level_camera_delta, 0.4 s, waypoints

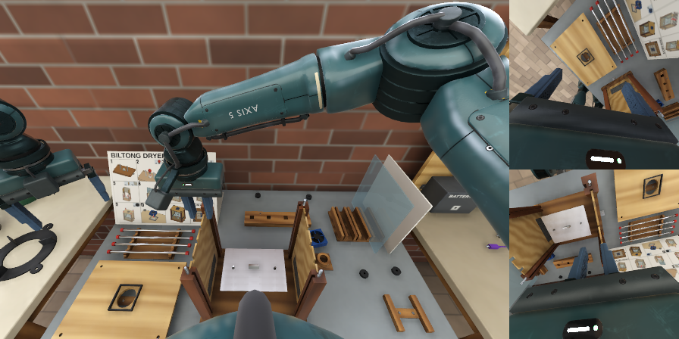R -115 348 273, 0 100 1, -100 0 2, 25. L -388 340 276, 0 100 0, 77 0 63, 110. Base. Head 0 40. Camera 712, 0 64 77, 100 0 0

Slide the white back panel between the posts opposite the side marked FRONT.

R648497550505500500500 L500500500 B500500500 E500500
